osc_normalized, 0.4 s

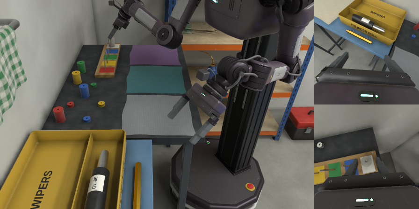R 350 -618 886, 48 -31 -82, -55 -84 0, 54. L 441 261 934, 71 0 -71, 0 -100 0, 110. Base. Camera 773 734 1422, -38 -72 -58, -89 46 1

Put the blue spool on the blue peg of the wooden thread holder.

[0.228, 0.213, 0.255, 0.004, -0.003, 0.049, -0.03, 0.000, -0.002, 0.000, 0.000, 0.000, 0.000, -1.00, 0.000, 0.000, 0.000]
